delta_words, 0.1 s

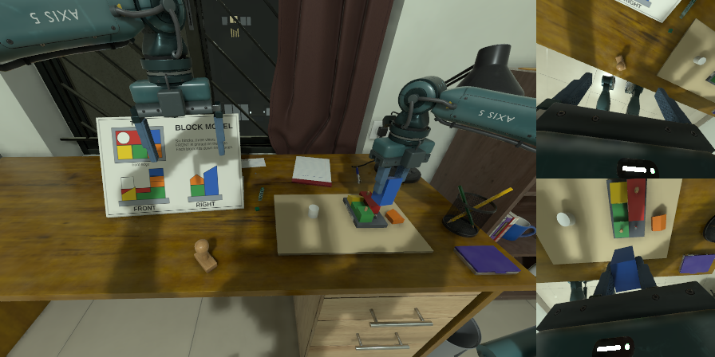R 285 295 406, 0 100 -1, 98 0 19, 35. L -149 174 353, 0 100 0, 98 0 22, 110. Base. Camera 1210, 0 56 83, 100 0 0

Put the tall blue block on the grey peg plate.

R right 5 down 4 away 7 ccw 15 close 9 L right 0 B500500500
